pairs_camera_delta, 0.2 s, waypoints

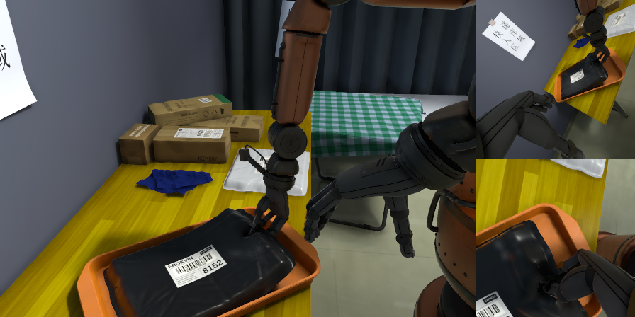R 36 160 852, -58 80 -13, 53 49 69, 0, tips 10 27 104, 19 39 104, 2 40 106, -11 38 102. L 137 87 451, 3 89 45, 88 18 -43, 81, tips 13 10 103, 18 -89 104, 3 -89 105, -11 -90 102. Camera 580, -3 -89 -45

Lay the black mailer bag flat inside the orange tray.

R: position x=+0 y=-2 z=-1 rotation rx=+0.0 ry=-0.1 rz=+0.1 grip=+4 thumb thumb_x=+3 thumb_y=-4 thumb_z=+0 index index_x=-1 index_y=+13 index_z=+2 middle middle_x=+1 middle_y=+16 middle_z=+1 ring ring_x=-1 ring_y=+18 ring_z=+2 | L: rotation rx=+0.1 ry=+0.1 rz=+0.0
